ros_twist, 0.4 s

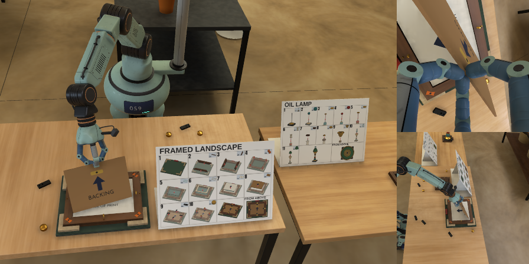R 648 -180 175, 44 11 -89, 65 -72 23, 1, tips 0 -6 132, 10 7 132, -6 3 131. Base. Camera 1634 -71 1221, -72 18 -67, 17 98 8

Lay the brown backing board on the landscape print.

twist: {linear: {x: 0.018, y: 0.012, z: -0.036}, angular: {x: -0.03, y: -0.06, z: -0.11}}
gripper: {position: 0.015}
thumb: {thumb_x: 0.000, thumb_y: 0.000, thumb_z: 0.000}
index: {index_x: 0.000, index_y: 0.000, index_z: 0.000}
middle: {middle_x: 0.000, middle_y: 0.000, middle_z: 0.000}
cmd_vel: {linear: {x: 0.000, y: 0.000}, angular: {z: 0.000}}
